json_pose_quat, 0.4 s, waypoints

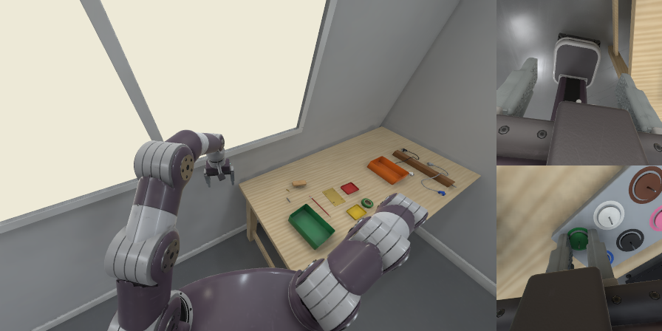R 264 -586 27, 0 1 -100, -24 -97 -1, 21. L 510 50 323, 0 0 -100, 0 -100 0, 94. Base. Camera 23 -13 908, 70 -9 -71, -13 -99 0
{"right": {"position": [0.264, -0.586, 0.027], "rotation": [0.004, -0.993, 0.122, 0.003], "gripper": 0.021}, "left": {"position": [0.510, 0.050, 0.323], "rotation": [0.001, -1.000, 0.000, 0.001], "gripper": 0.094}, "base": [0.000, 0.000, 0.000]}

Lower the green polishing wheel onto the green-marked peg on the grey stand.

{"right": {"gripper": 0.036}}
